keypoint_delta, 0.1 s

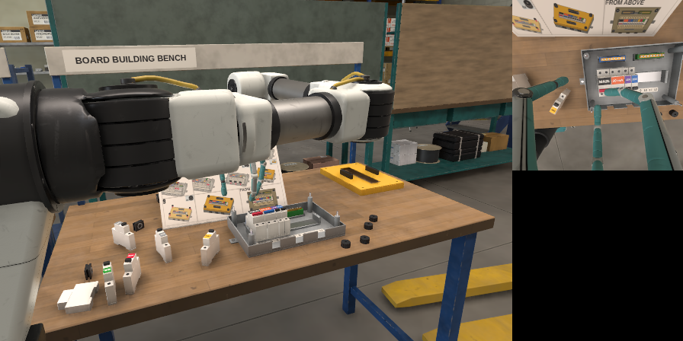R -30 354 893, 0 100 2, 97 0 -24, 65, tips 0 -72 199, 19 11 199, -20 11 200. Base. Camera 497, -1 30 95, 100 3 0

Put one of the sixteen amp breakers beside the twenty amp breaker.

R445508489505500455494499541t500500500i500500500m500500500 B500500500
